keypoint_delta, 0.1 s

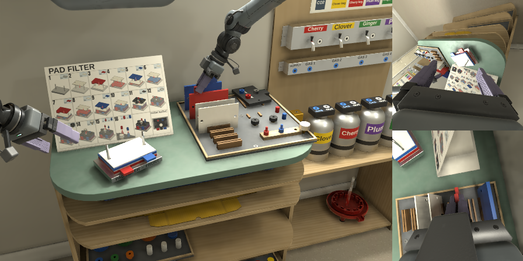R 3 597 1322, -54 83 -15, -27 0 96, 9. L -347 491 779, 49 73 47, -87 43 25, 94. Base. Camera 735, -1 51 86, 100 1 0

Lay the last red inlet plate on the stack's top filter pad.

R500492500498500508502500492 B500500500
